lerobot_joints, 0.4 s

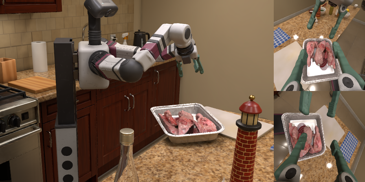R joints 39 90 114 113 -87 151, 441 -337 285, 39 40 -83, 89 -38 24, 72. L joints 87 -12 40 -117 84 -33, 459 -248 287, -12 -83 -55, -96 -3 26, 76. Torso joints 762. Camera -26 -1603 590, 17 94 -29, 98 -17 2
{"right_j1.pos": 38.9, "right_j2.pos": 90.4, "right_j3.pos": 113.7, "right_j4.pos": 113.0, "right_j5.pos": -87.4, "right_j6.pos": 151.3, "right_grip.pos": 72, "left_j1.pos": 87.1, "left_j2.pos": -11.6, "left_j3.pos": 39.7, "left_j4.pos": -117.2, "left_j5.pos": 84.5, "left_j6.pos": -33.1, "left_grip.pos": 76, "t1.pos": 761.6}

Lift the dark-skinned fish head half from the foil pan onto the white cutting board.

{"right_j1.pos": 40.1, "right_j2.pos": 90.0, "right_j3.pos": 113.2, "right_j4.pos": 113.0, "right_j5.pos": -88.6, "right_j6.pos": 151.5, "right_grip.pos": 72, "left_j1.pos": 87.9, "left_j2.pos": -11.4, "left_j3.pos": 38.9, "left_j4.pos": -116.8, "left_j5.pos": 84.4, "left_j6.pos": -33.0, "left_grip.pos": 76, "t1.pos": 718.3}
